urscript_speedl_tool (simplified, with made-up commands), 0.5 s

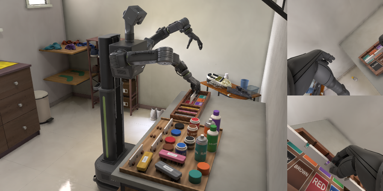R 358 643 1664, 5 100 -3, 92 -6 -40, 1, tips 12 32 104, 20 46 105, 5 46 105, -9 36 47, -19 35 42. L 379 389 1933, 0 100 0, -92 0 39, 81, tips 13 10 103, 18 -89 104, 3 -90 105, -11 -90 102, -24 -88 86. Base. Camera 734, 0 37 93, 100 0 0

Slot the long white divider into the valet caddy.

right: speedl(in_tool([0.002, 0.002, 0.015, -0.05, 0.02, -0.03]), a=5)
right: rq_move(253)
right: set_thumb([0.000, 0.000, 0.000])
right: set_index([0.000, 0.000, 0.000])
right: set_middle([0.000, 0.000, 0.000])
right: set_ring([0.000, 0.000, 0.000])
right: set_little([0.000, 0.000, 0.000])
left: speedl(in_tool([0.000, 0.000, 0.000, 0.00, 0.00, 0.00]), a=5)
left: rq_move(0)
left: set_thumb([0.000, 0.000, 0.000])
left: set_index([0.000, 0.000, 0.000])
left: set_middle([0.000, 0.000, 0.000])
left: set_ring([0.000, 0.000, 0.000])
left: set_little([0.000, 0.000, 0.000])
set_base([0.000, 0.000, 0.000])
